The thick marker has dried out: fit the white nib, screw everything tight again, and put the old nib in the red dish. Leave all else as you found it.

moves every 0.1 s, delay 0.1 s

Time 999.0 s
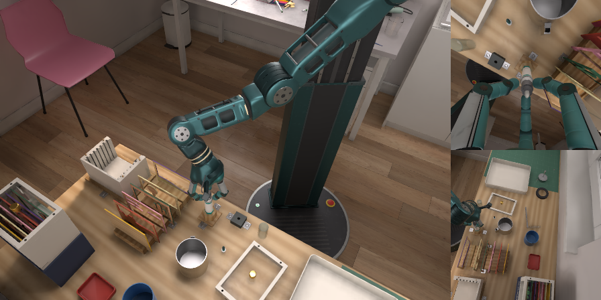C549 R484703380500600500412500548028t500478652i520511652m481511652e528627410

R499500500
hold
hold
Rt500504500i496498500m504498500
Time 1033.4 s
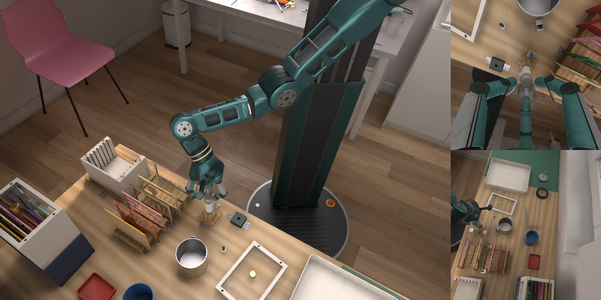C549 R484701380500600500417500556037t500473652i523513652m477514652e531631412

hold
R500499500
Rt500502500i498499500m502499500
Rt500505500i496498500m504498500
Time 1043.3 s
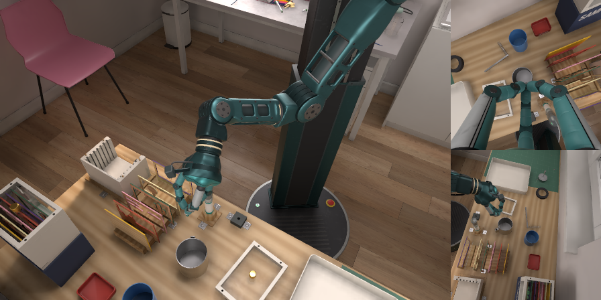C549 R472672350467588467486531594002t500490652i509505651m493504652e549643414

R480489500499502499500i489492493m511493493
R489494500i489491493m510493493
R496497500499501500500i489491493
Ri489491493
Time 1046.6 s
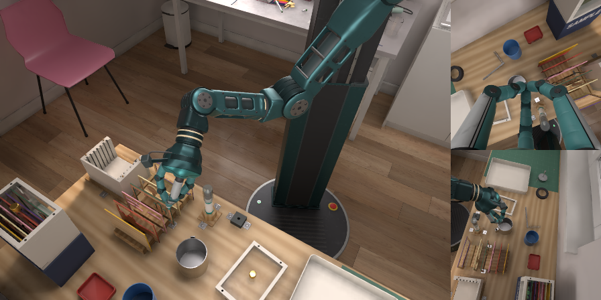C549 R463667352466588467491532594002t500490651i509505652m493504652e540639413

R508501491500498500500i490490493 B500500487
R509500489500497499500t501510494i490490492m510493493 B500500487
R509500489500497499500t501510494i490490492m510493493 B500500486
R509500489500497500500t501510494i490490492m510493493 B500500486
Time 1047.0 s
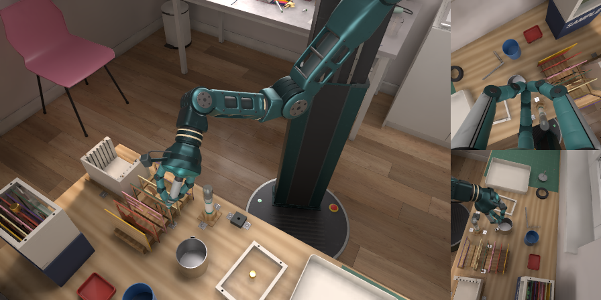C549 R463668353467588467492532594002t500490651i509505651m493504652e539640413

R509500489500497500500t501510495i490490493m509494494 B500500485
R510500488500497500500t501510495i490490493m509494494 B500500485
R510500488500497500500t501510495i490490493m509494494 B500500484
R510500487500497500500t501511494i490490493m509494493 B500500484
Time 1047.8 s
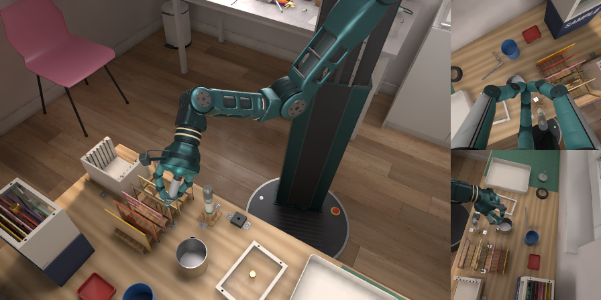C549 R462668354467588468493532595002t500490651i509505651m493504651e538640414

R512500485500496500500t501510495i490489493m509494495 B500500482
R512500485499496500500t501510495i490489493m509494495 B500500482
R512500485499497500500t501510495i490489493m509494495 B500500482
R512500485500497500500t501511495i490489493m510494494 B500500481
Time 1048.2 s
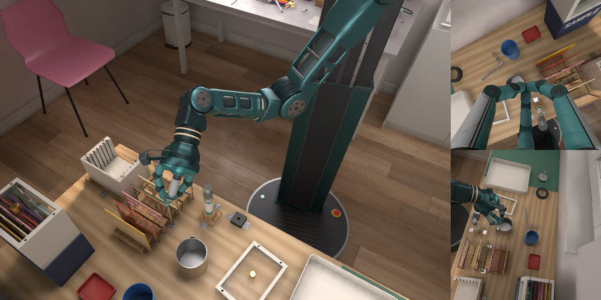C549 R462668354466588467493532594003t500490651i509505651m493504652e538641414

R513500485500496500500t501511495i490489493 B500500480
R513500484500496500500t501511494i490489493 B500500480
R513500484500496500500t501510494i490489493 B500500480
R513500483500496500500t501510494i489489493 B500500480
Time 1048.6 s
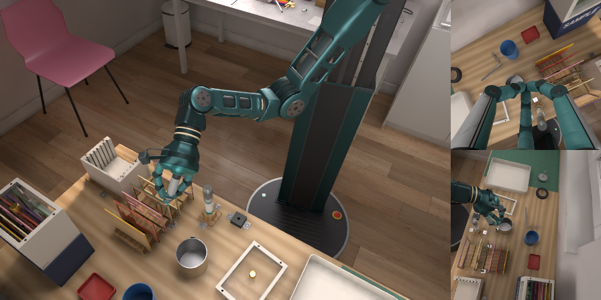C549 R461668354466588468493532594002t500491652i510506651m493504652e538641415

R513500483500496500500t501510495i489489493 B500500479
R514499483500496500500t501510494i490489492m509494494 B500500479
R514499483500496500500t501510494i490489492m509494494 B500500479
R514500482500496500500t501511494i490489492m509494494 B500500479
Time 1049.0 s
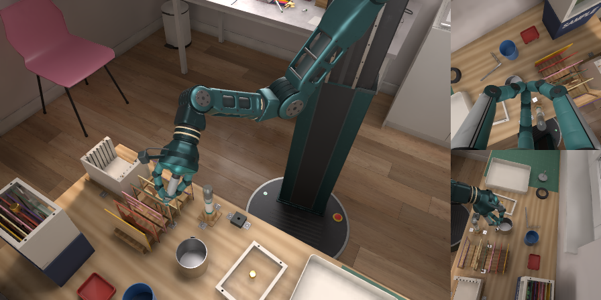C549 R461668355466588468493532595002t500490651i509505652m493504652e537642415

R514500482500496500500t501510494i490489492m509494494 B500500478
R514500482499496500500t501510495i490489493 B499500478
R515500482499495499500t501510495i490489493 B499500477
R515500482500495500500t501510495i490489493 B500500477
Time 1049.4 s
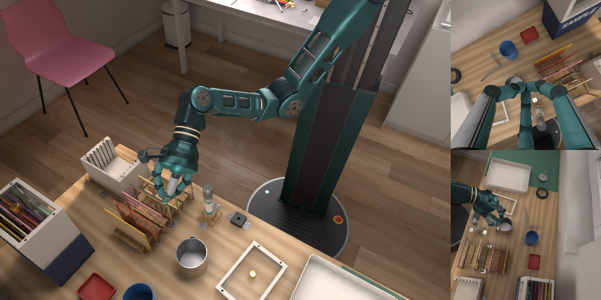C549 R461668355466588468494532594002t500490651i509505651m493504652e537642416

R515499481500496500500t501511494i490489492m509494494 B501500477
R515500480500496500500t501511494i490489492m509494494 B500500477
R515501480500495500500t501511494i490489492m509494494 B500500477
R516500480500495500500i490489493 B500500477
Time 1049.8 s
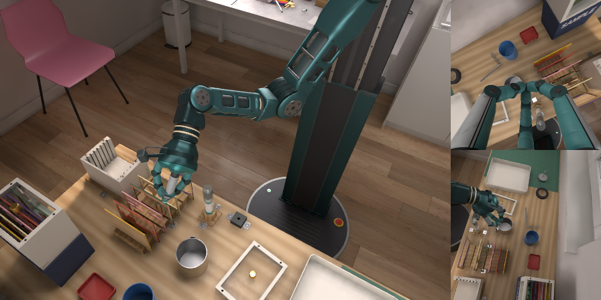C549 R460668355466588468494532595002t500490651i509505651m493504652e536643417

R516499481500495500500i490489493 B500500476
R516500481500495500500i490489493m509494495 B500500476
R516500480500495500500t501511494i490489492 B500500476
R516500479500496500500t501511494i490489492 B500500476
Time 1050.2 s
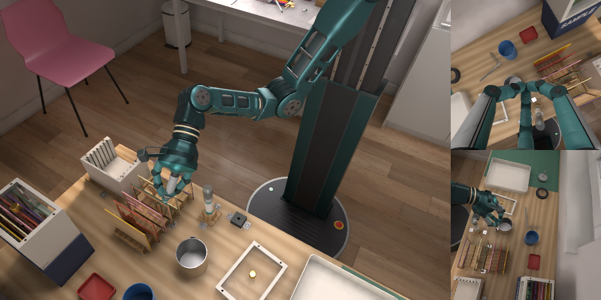C549 R460668356466588468494532595003t500490651i509505651m493504652e536643417

R516500479499496500500t501511494i490489492m509494494 B500500475
R516500480499495499500t501511494i490489493m509494494 B500500475
R516500480500495499500t501511494i490489493m509494494 B500500475
R516499479500495500500t501511494i490489493m509494494 B500500475
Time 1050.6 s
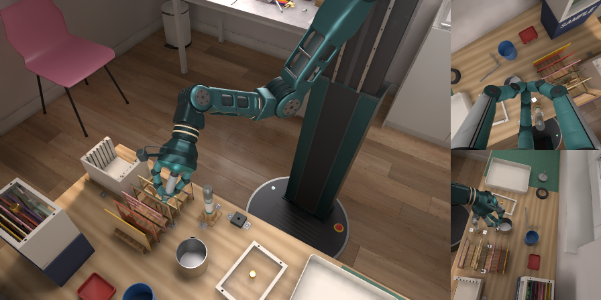C549 R460668356466588468495532595002t500490651i509505651m493504652e535643418

R517499478500495500500t501511494i490489492m509494494 B500500475
R517500479500495500500t501511494i490489492m509494494 B500500475
R517501479500495500500t501511494i490489492m509494494 B500500475
R517500479500495500500t501511495i490489493m509494495 B500500475
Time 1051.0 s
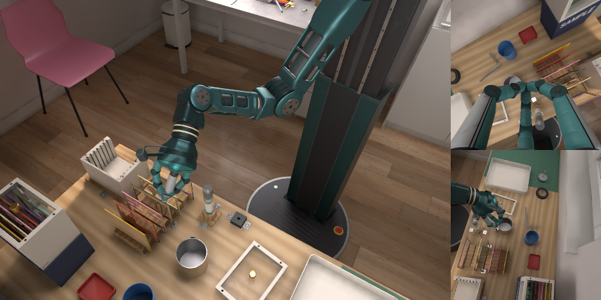C549 R460668356466588468495532595002t500490651i509505651m493504652e535644419

R517500478500495500500t501511495i490489493m509494495 B500500474
R517500479500495500500t501510495i490489493m509494495 B500500474
R517500479499494500500t501511494i490489492m509494494 B500500474
R517500478499494500500t501511494i490488492m509494494 B500500475
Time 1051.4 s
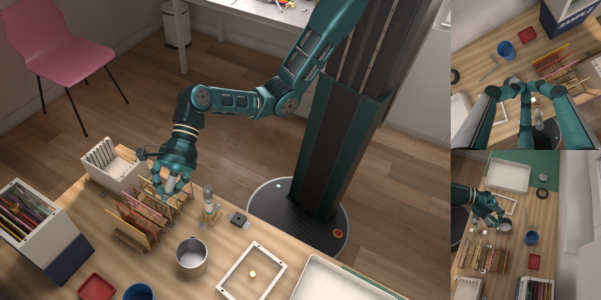C549 R460668357465588469495532595002t500491652i509505652m493504652e534644420

R517500478500495500500t501511494i490488492m509494494 B500500474
R517500478500495500500t501510494i490488492m509494494 B500500474
R517500478500495500500t501510494i490488492m509494494 B500500474
R517500478500495499500t501510494i490488492m509494494 B500500474
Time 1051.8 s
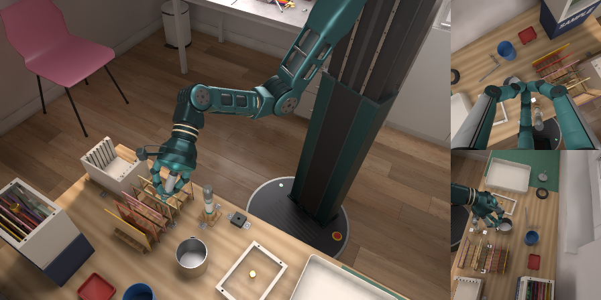C549 R460668357465588468495532595002t500491652i509505651m493504652e534644421

R517500478500495500500t501510494i490488492m509494494 B500500474
R517499478500495500500t501510494i490488492m509494494 B500500475
R517500478500495500500t501511494i490488492m508494494 B500500475
R517500478499495500500t501511495i490488493m508494495 B500500474
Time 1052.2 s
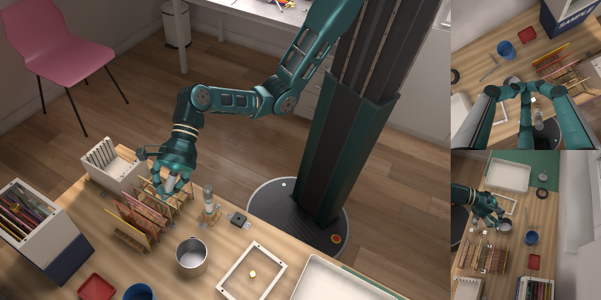C549 R460668357465588469495532595002t500490651i509505651m493504652e533644421

R517500478499495500500t501511495i490488493m508494495 B500500474
R517499478500494500500t501510495i490488493m509494495 B500500474
R517499478500494500500t501510494i490488492 B500500474
R517500478500495500500t501511494i490488492m509494494 B500500474
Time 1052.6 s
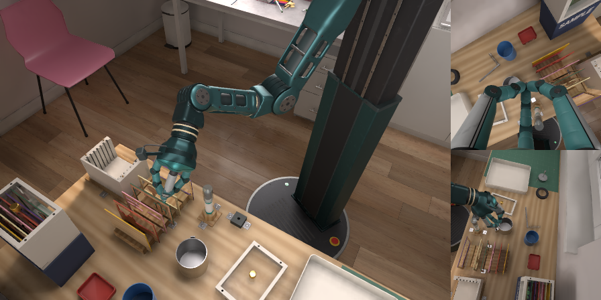C549 R459667357465588468495532595003t500491652i509505652m493504652e533644422

R517501478500495500500t501511494i490488492m509494494 B500500475
R517500478500495500500t501510494i490488492m509494494 B500500475
R517500478500495499500t501510494i490488492 B500500475
R517499479499495499500t501510494i490488492 B500500475
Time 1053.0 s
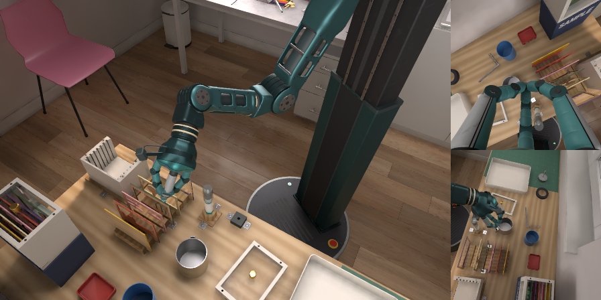C549 R459668357465588469495532595002t500491651i509505652m493504652e533644423

R516500479499495500500t501511494i490488492m508494494 B500500475
R516500479500495500500t501511494i490488492 B500500475
R517500479500495500500t501510495i490488493m508494495 B500500475
R517500479500495500500t501510495i490488493m508494495 B500500475
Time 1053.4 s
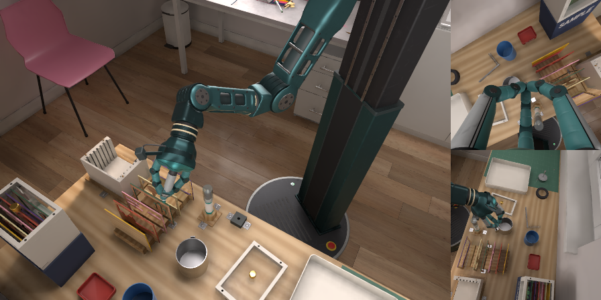C549 R459668357466588468495532595002t500491651i509505652m493504652e532644424

R516500479500495500500t501510494i490488492m508494495 B500500475
R516500479500495500500t501511494i490488492m508494495 B500500476
R516500479500495500500t501511494i490488492m508494495 B500500476
R517500478500495500500t501510495i490488493m508494495 B500500476
